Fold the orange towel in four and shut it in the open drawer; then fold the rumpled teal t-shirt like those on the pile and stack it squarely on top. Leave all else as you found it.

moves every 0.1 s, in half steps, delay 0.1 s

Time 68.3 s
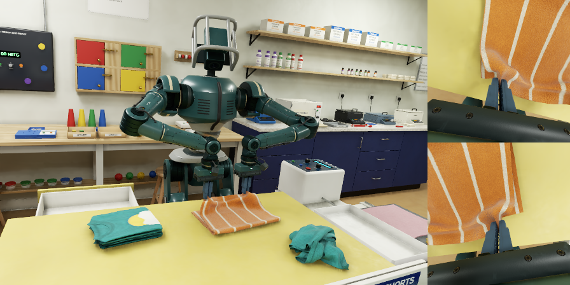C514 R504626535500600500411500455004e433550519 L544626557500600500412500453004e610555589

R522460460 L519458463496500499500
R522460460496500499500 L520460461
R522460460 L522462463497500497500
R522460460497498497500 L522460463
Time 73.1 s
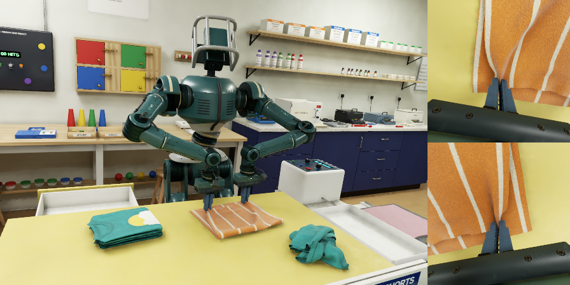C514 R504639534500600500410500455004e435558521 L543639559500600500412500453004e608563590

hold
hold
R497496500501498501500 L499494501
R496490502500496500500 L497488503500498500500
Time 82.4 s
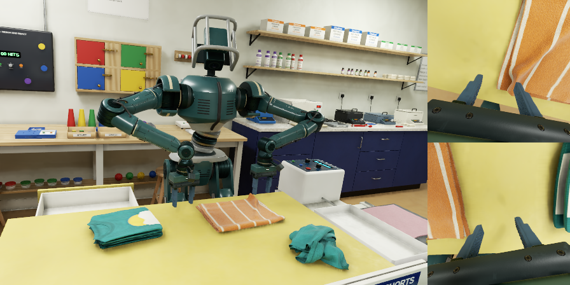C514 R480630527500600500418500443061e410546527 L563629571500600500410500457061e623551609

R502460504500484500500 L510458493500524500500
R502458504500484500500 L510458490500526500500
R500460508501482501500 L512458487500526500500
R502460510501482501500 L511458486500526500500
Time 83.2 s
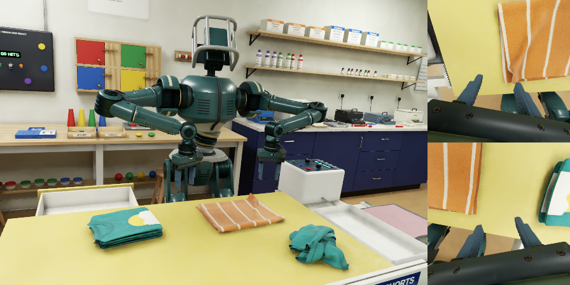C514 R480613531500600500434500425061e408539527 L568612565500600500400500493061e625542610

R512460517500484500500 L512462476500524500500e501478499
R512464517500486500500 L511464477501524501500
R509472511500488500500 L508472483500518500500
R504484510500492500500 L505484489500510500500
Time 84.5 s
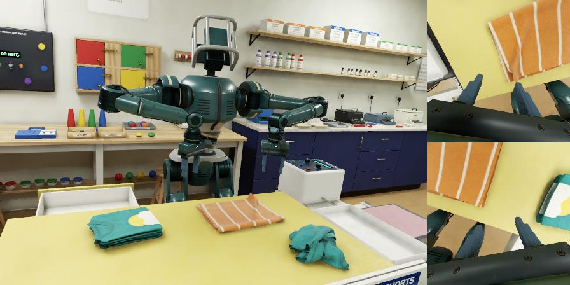C514 R487603532499600501443500418058e415535523 L567604559500600499401500511058e624536606

R562508443503516503500e566498474 L442520497496484502500
R567510445501516501500 L441522499494482500500
R568510452500516503500 L443524498494482500500
R567512456501516501496 L445524497494482500496
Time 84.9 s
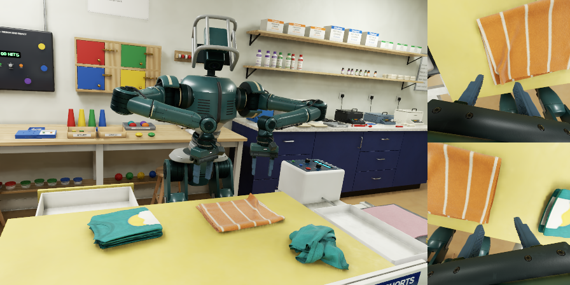C514 R501605520498600503434500425058e430535518 L555608559501600496400501498058e618540596

R564514462501516501500 L450524497494482500500
R562516470501516501495 L453526497493482502500
R559518482501516501500 L456528497493482502500
R556518487501516501500 L460528495496482502500
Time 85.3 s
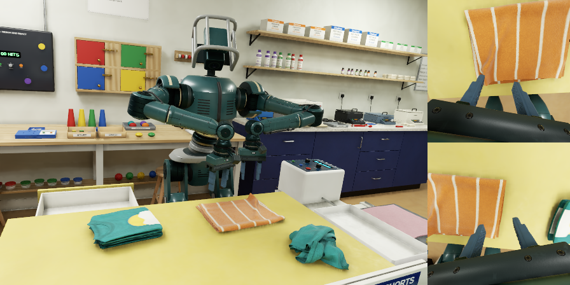C514 R515608513496600505425500434053e445538517 L544614558502600492401500485054e611545588

R554520496501516501500 L464528494497484500500
R554524502503516503500 L466528495496486499500
R554534507503516503500 L467530496496488499500
R553540512503516503500 L470532496497488500500
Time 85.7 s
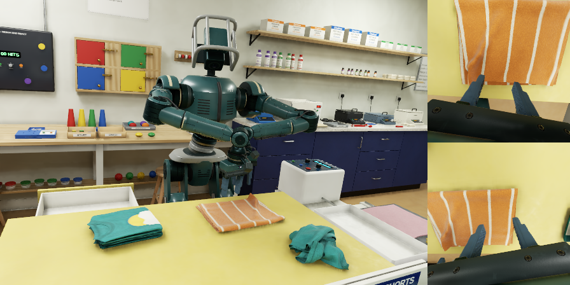C514 R526613512495600508418500443053e458543518 L536620557504599489404501473054e604551582

R554548513503514503500 L474534495497488500500
R555554514504514501500 L476536496497488500500
R553558517503514500500 L479536496497488500500
R548556516501514501500 L482532496497490500500
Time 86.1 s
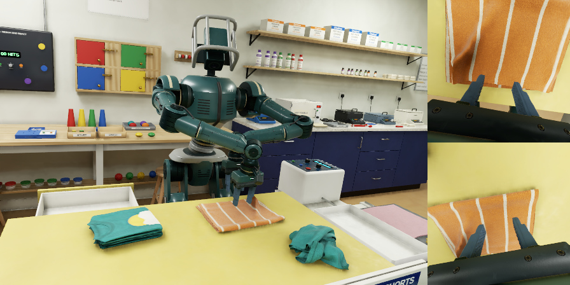C514 R538624515494599512412500453053e471551522 L531628556505599488407500464054e599557579

R537544513501510501500 L489526497499494501500
R524528509500506500500 L494516497500496500500
R510512504500504500500 L496508499
R503504500 L497502500
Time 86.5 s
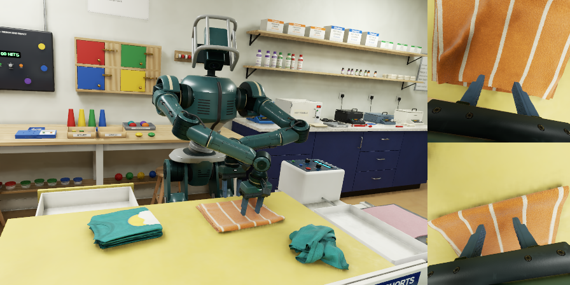C514 R545632518494599513409500459053e479555526 L528633556506599487408500460054e596560578

hold
hold
R500508500 L501510501
R500518497 L503520503
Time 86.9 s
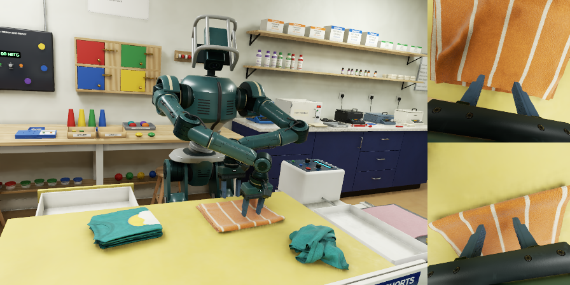C514 R545632518494599513409500460053e479555527 L528633556506599487408500460054e596561578

R503524497 L504524504
R503524497500502497500 L503524503
R503524497 L502524504500502500500
R500522497 L502522504
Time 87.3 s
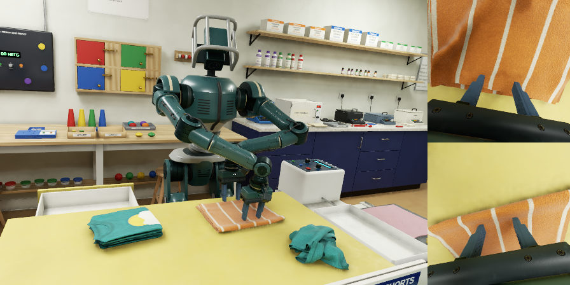C514 R546637518495599513408501460053e480559528 L529638556506599487408500460054e596563579

R501514499 L501514501
hold
L500500500500500500497
hold
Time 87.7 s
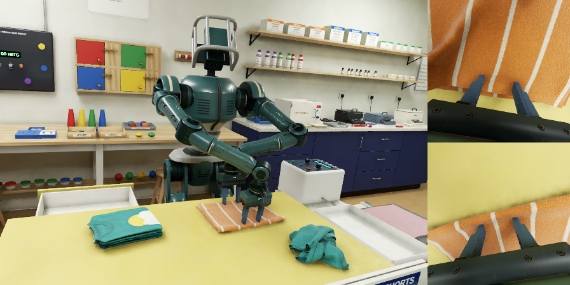C514 R546640517495599513408501460053e481559529 L529641557506599487408500461054e596564580

hold
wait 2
R500502500 L500502500
R500504500 L500504500
L500506500
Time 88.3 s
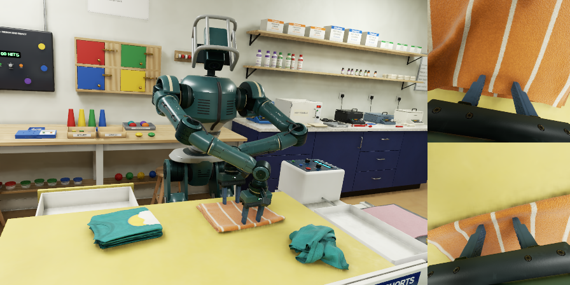C514 R546640517495599513408501460053e480559529 L529641557506599487408500461051e596564580

R499504501 L501506499
R499506501
hold
R500506500 L501506499
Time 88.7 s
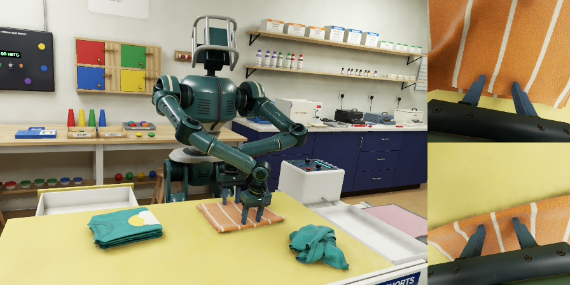C514 R546640517495599513408501460053e480560529 L529641557505599487408500461051e596564580

hold
R500506500500502500490 L500504500500500500490
R500506500500500500490 L501504499500500500490
hold
R499506501 L503506500500500500504
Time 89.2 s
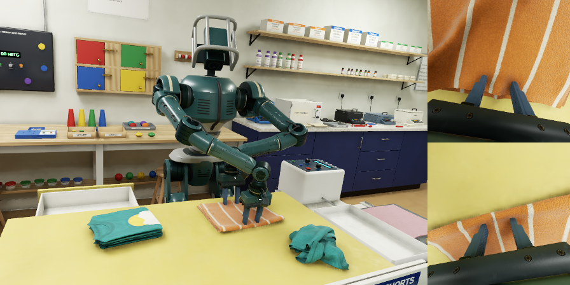C514 R546640517495599513408501461043e481560529 L529641557505599487408500461041e596564580

R499506501501500501490 L501506501500500500494
R499506501501500501490 L500504500500500500490
L500506500500500500490
R499506501500500500504
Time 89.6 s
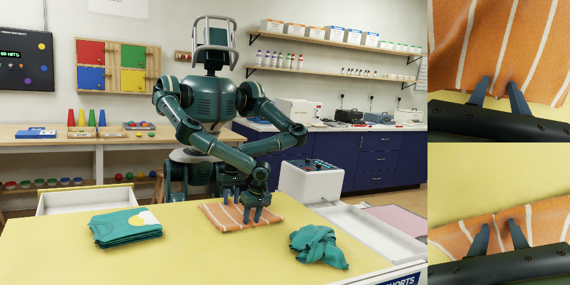C514 R546640517495599513408501461033e481560529 L529641557505599487408500461033e596564580

R499508501500500500495 L501504501500500500495
hold
R500506500 L501506499
hold
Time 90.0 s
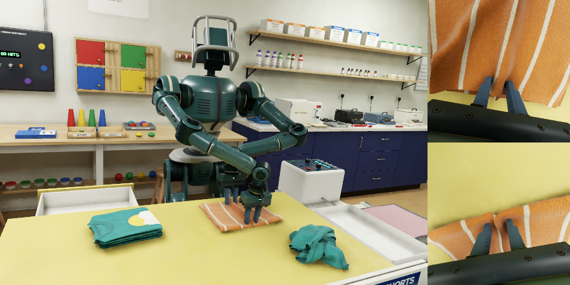C514 R546640517495599513408501461029e481560529 L529641557505599486408500461028e596564580

R499506499500500500490 L501506499500500500490
R497506500500500500490 L501506499500500500490
L501506501500500500503
R500508500501502501503
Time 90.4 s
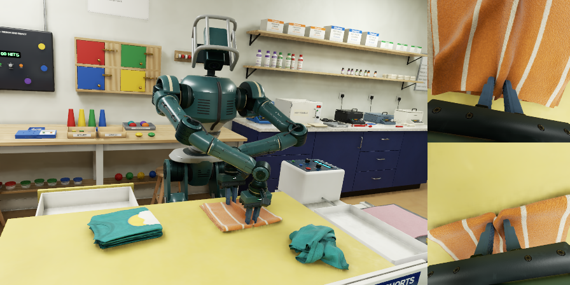C514 R546640517495599512408501460020e480560529 L529641557505599486408500461022e596564580

R500506500501502501493 L501506501500500500490
R499506501500500500500 L501506501503500500490
R497508500500500500490
L500504500500500500500
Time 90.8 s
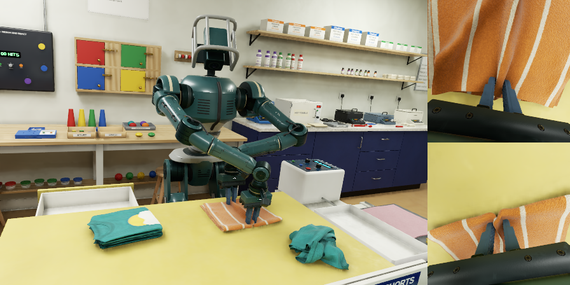C514 R546640517495599513408501461014e480560529 L529641557505599487408500461014e596564580

R499506499501500501493 L500506500500500500493
R499506499500500500493
R500508500500500500500
hold
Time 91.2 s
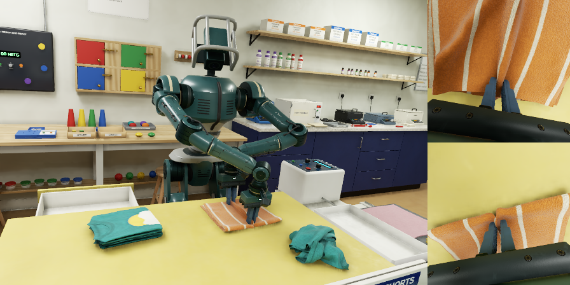C514 R546640517496599513408501461009e481560529 L529641557505599487408500461012e596564580

R497506500 L503506500500500500494
L501506501500500500494
L501506501500500500495
R500506500 L501506501500500500495
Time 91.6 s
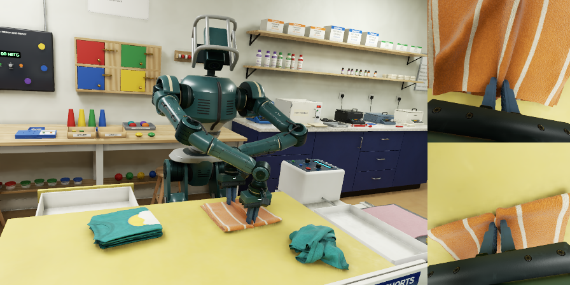C514 R546640517495599513408501461009e480560529 L529641557505599486408499461011e596564580

L501506501501500499495
hold
hold
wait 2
R499498499 L501496501
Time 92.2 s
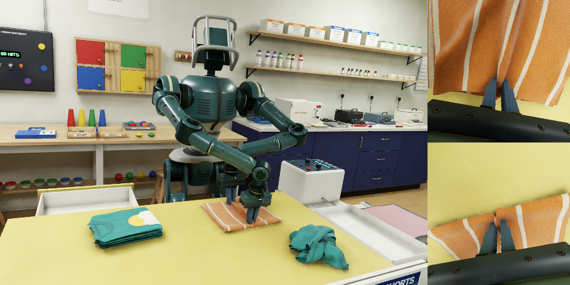C514 R546640517495599513408501461009e481560529 L529641557506599486408500461010e596564580

R497486500 L501486501
R497468500 L500468500
R499450499 L500450500
R499442499 L497440500
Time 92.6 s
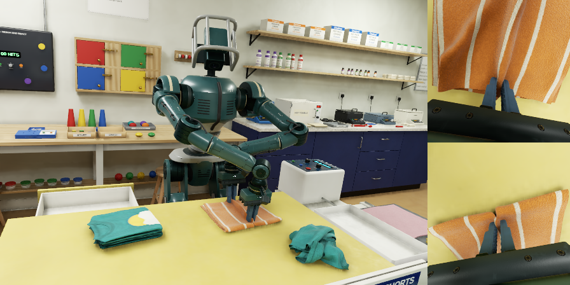C514 R546635517495599513408501461008e478556527 L529636557506599487408500461010e597561579

R497440500500502500500 L499440501
R496440499 L499440501
R497438500 L497438500501502501500
R497440500 L497440500
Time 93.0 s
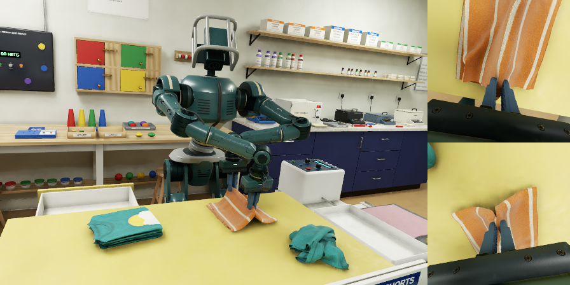C514 R545624517495599513408501462008e476551524 L529625557506599487408500461010e598556578

R496440499 L499440501
R496440499500502503500 L499440501
R497440497 L499440501
R499442499 L499442501500502500500
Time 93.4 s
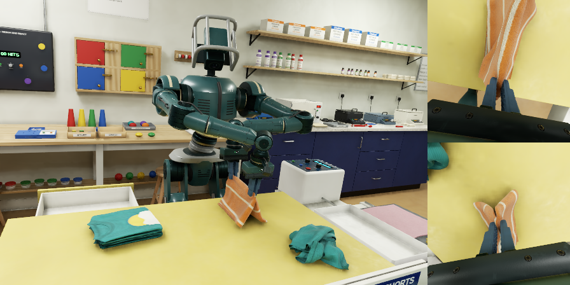C514 R544609517495599513407500462008e473542522 L528609557505599487408500462010e600547576

R497446500 L500446500
R500458500 L500458500
R500476500 L500474500
R500490500
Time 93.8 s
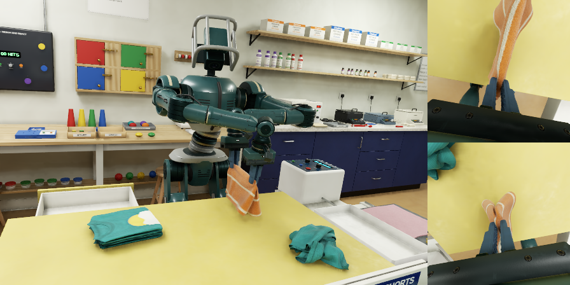C514 R544599517494599513407500462008e473537521 L528599557505599487407500463010e600542576

hold
hold
hold
hold
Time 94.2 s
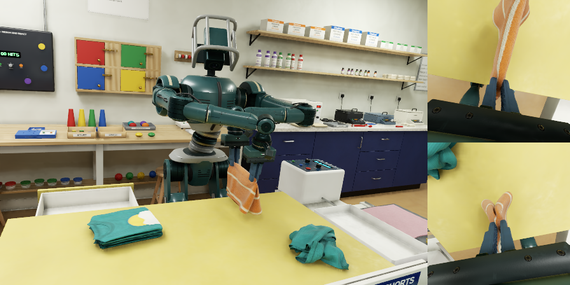C514 R544598517494599513407500462008e473537521 L528598557505599487407500463010e600542576

hold
hold
hold
hold
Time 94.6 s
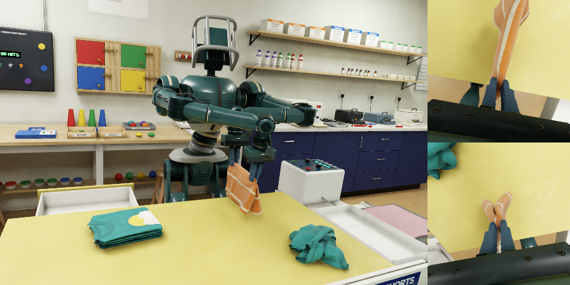C514 R544598517494599513407500462008e473537521 L528598557505599487407500463010e600542576

hold
hold
hold
hold
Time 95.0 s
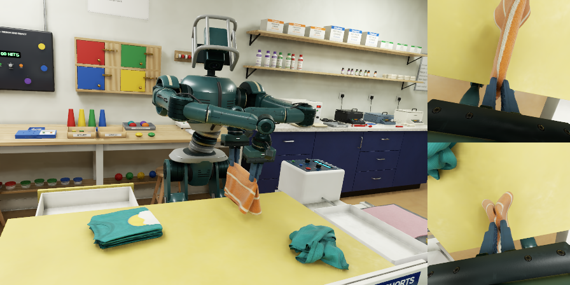C514 R544598517494599513407500462008e473537521 L528598557505599487407500463010e600542576

hold
hold
hold
hold
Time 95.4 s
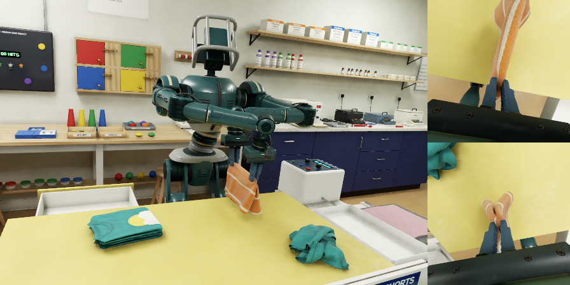C514 R544598517494599513407500462008e473537521 L528598557505599487407500463010e600542576

hold
hold
hold
hold
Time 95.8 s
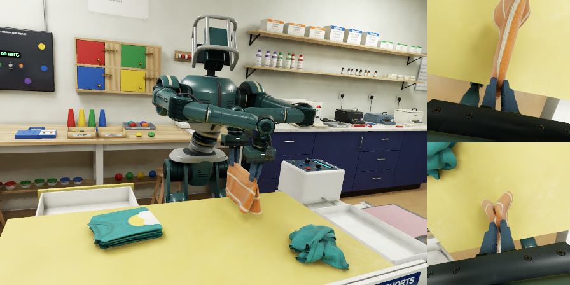C514 R544598517494599513407500462008e473537521 L528598557505599487407500463010e600542576

hold
hold
hold
hold
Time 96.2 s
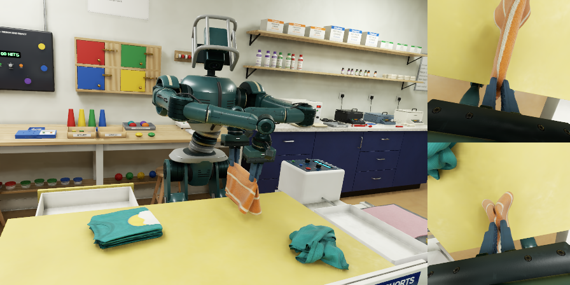C514 R544598517494599513407500462008e473537521 L528598557505599487407500463010e600542576

hold
hold
hold
B498499500
B492497500
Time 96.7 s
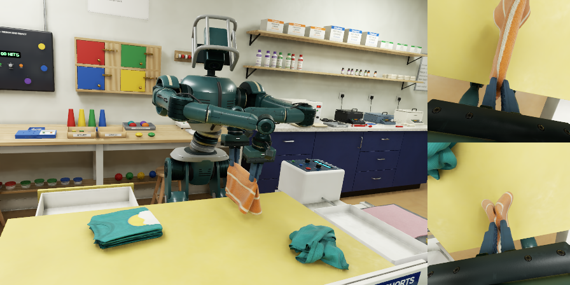C514 R544598517494599513407500462008e472537521 L528598557505599487407500463010e600542576

L499498501 B483494500
B473490500
B463486500
B455482500
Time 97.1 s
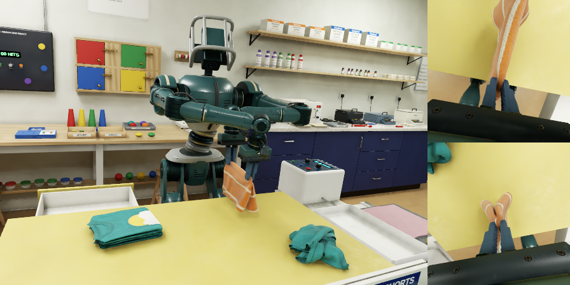C514 R538598524494599513407500462008e465537530 L522598564505599487407499463010e592542585

B449479500
B444477501
B440477501
B438476500
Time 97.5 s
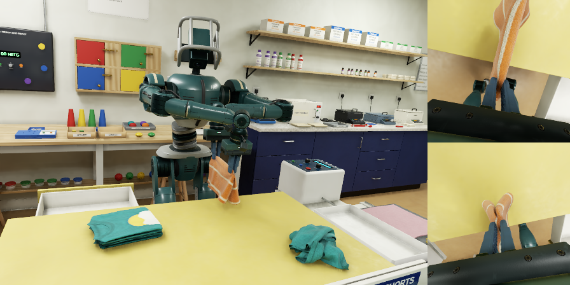C514 R521598542494599513407500462008e447537549 L505598582505599487407500462010e574542603

B438476500
B440476500
B443477500
B447479500
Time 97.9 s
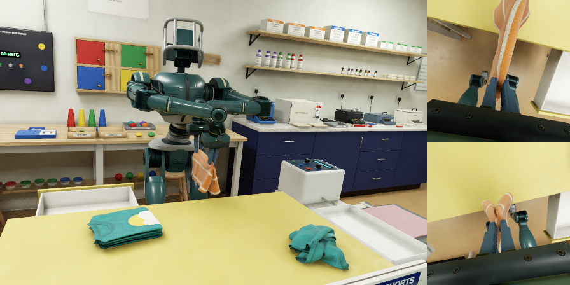C514 R501598563494599513407500462008e427537569 L485598603505599487407500462010e554542624

B454482501
B461485501
B469488500
B479492500
